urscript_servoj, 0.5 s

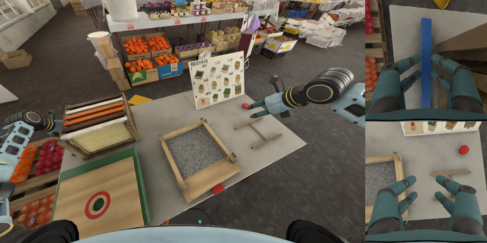R joints 79 85 -71 121 83 -67 108, 491 -309 991, 49 17 -86, 34 -94 0, 35, tips 19 -26 131, 19 26 131, -19 26 131, -19 -26 131. L joints 26 59 -13 56 70 -66 88, 523 599 794, 41 -3 -91, 35 -92 19, 17, tips 19 17 130, 19 -16 130, -19 -17 129, -19 17 129. Torso joints 656. Base. Head 0 50. Camera 130 1 1352, 64 0 -77, 0 -100 0
servoj([1.3753, 1.4765, -1.2479, 2.1186, 1.4565, -1.1699, 1.8893]) # right
rq_move(174) # right
set_thumb([0.019, -0.026, 0.131]) # right
set_index([0.019, 0.026, 0.131]) # right
set_middle([-0.019, 0.026, 0.131]) # right
set_ring([-0.019, -0.026, 0.131]) # right
servoj([0.4579, 1.0261, -0.2244, 0.9748, 1.2196, -1.1458, 1.5301]) # left
rq_move(217) # left
set_thumb([0.019, 0.017, 0.130]) # left
set_index([0.019, -0.016, 0.130]) # left
set_middle([-0.019, -0.017, 0.129]) # left
set_ring([-0.019, 0.017, 0.129]) # left
set_torso([0.656])
set_base([0.000, 0.000, 0.0000])
set_head([-0.0003, 0.8725])

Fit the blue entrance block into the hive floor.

servoj([0.4789, 1.0038, -0.2371, 0.9440, 1.2038, -1.1326, 1.5181]) # left
rq_move(255) # left
set_thumb([0.019, -0.012, 0.114]) # left
set_index([0.019, 0.025, 0.102]) # left
set_middle([-0.019, 0.023, 0.103]) # left
set_ring([-0.019, -0.023, 0.103]) # left
set_base([0.000, 0.000, 0.0001])
